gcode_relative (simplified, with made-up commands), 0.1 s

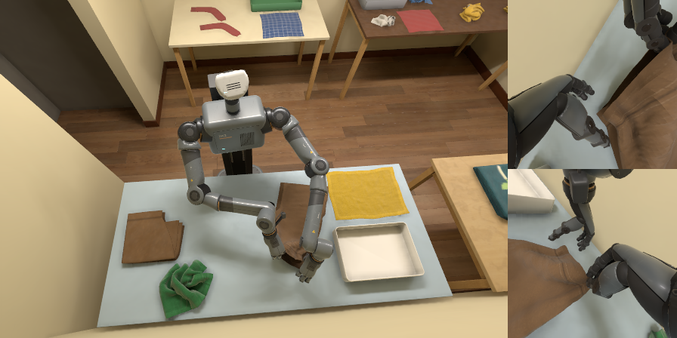R 634 97 131, 0 0 -100, 97 24 0, 0, tips 18 44 121, 24 55 124, 6 54 123, -13 50 121. L 722 215 65, -19 10 -98, -78 59 21, 88, tips 17 6 124, 28 -99 125, 6 -99 125, -17 -99 121. Base. Camera 811 -45 1329, -46 8 -88, 19 98 0

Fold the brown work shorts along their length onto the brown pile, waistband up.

T1 G91 G1 X-0.7 Y-0.9 Z0.5
